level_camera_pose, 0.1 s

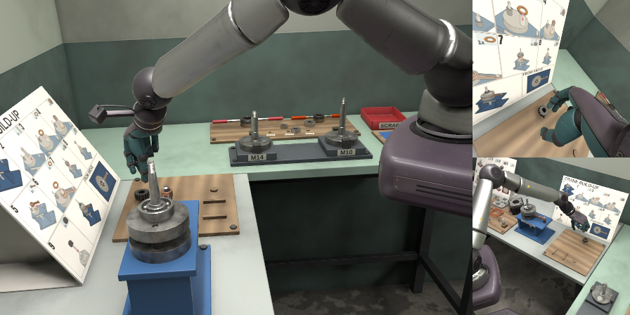R -225 399 867, 0 100 -1, -49 1 87, 40, tips 15 20 125, 23 74 126, 6 74 125, -10 40 66, -21 39 59. Base. Camera 491, -1 40 92, 100 4 0
R444600467500600499451501587040t500500500i500500500m500500500r500500500l500500500 B500500500

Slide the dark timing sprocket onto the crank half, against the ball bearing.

R441607475500600500465500594040i500499500
